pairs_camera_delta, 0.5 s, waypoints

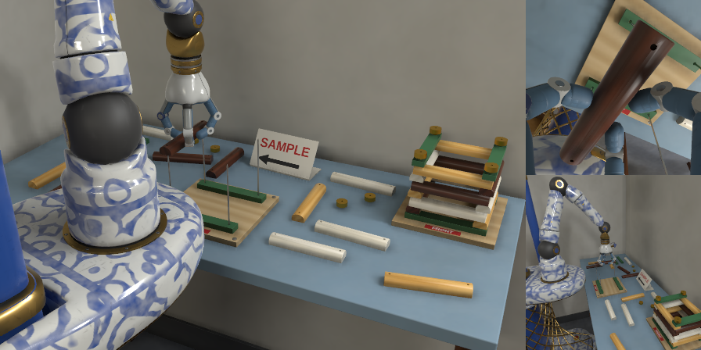R -149 -69 1248, -1 89 45, 90 20 -39, 33, tips 0 -28 133, 19 12 132, -19 12 132. Base. Camera 1463, 0 -89 -46

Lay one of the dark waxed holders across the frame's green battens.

position x=+0 y=+63 z=+33 grip=-15 thumb thumb_x=+0 thumb_y=+5 thumb_z=-2 index index_x=+0 index_y=-5 index_z=-2 middle middle_x=-1 middle_y=-5 middle_z=-1 | base forward=+0 left=+0 turn_left=+0.0
